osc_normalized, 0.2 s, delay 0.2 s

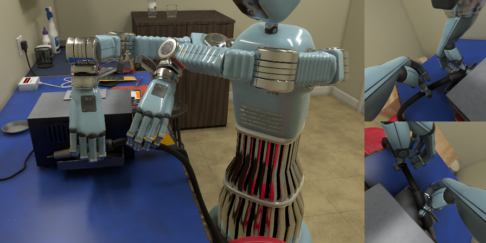R 621 -265 90, -28 -51 -82, 52 63 -57, 26, tips 17 71 127, 24 115 127, 6 112 127, -11 105 122, -28 110 106. L 562 -160 115, 6 -28 -96, -91 -42 7, 30, tips 16 -66 126, 25 -113 128, 7 -113 127, -11 -112 123, -28 -116 106. Camera 1133 356 535, -75 -50 -44, -56 83 1

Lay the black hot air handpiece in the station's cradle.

[0.000, 0.000, 0.000, 0.000, 0.000, 0.000, 0.80, 0.000, 0.000, 0.000, 0.000, 0.000, 0.000, 0.000, 0.000, 0.000, 0.000, 0.000, 0.000, 0.000, 0.000, 0.000, 0.000, 0.000, 0.000, 0.000, 0.000, 0.000, 0.43, 0.000, 0.000, 0.000, 0.000, 0.000, 0.000, 0.000, 0.000, 0.000, 0.000, 0.000, 0.000, 0.000, 0.000, 0.000]
